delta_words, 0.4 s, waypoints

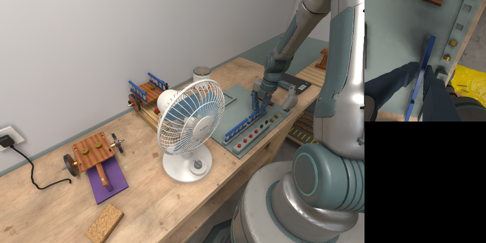R 351 586 652, 0 100 -1, 64 -1 -77, 16. Base. Camera 658, -3 70 71, 100 4 0

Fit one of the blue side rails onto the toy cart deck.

R left 1 down 29 away 1 tipaway 0 B500500500
